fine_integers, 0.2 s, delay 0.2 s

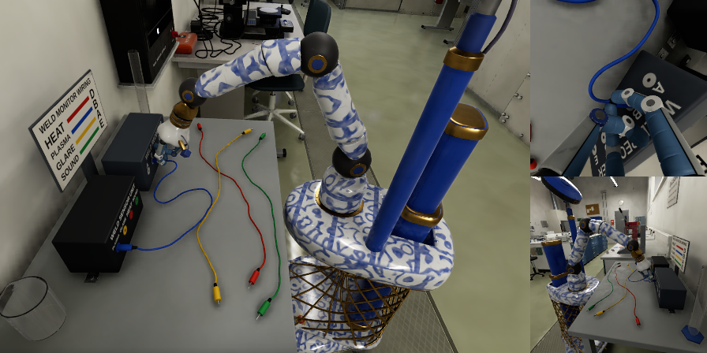R 617 152 61, 43 15 -89, 84 31 45, 20, tips 0 28 100, 10 -9 142, -9 -9 142. Base. Camera 131 776 650, 19 -74 -65, -95 -30 7
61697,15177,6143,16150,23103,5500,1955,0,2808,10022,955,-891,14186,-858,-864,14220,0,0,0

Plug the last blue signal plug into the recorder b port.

62977,15713,6084,16099,23039,5599,783,0,2816,10028,-355,-86,13940,330,39,13971,3,1,0
